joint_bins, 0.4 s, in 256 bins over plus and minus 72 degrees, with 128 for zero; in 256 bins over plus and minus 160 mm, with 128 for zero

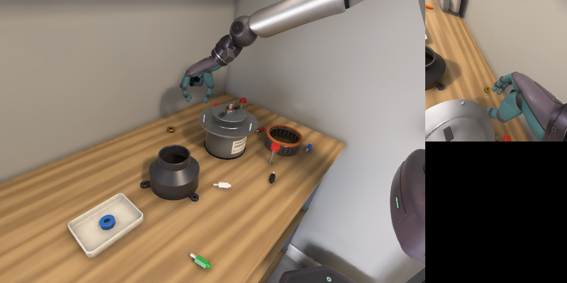R joints 24 50 29 74 -3 28 -35, 713 -7 160, 2 -1 -100, 90 44 1, 39, tips 15 20 125, 24 74 126, 6 74 125, -10 40 66, -21 39 60. Torso joints 709. Base. Camera 311 544 483, 42 -70 -58, -82 -56 8

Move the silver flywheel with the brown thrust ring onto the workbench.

141 103 131 160 135 117 133 102 128 128 128 128 128 128 128 128 128 128 128 128 128 128 128 128 128 128 128
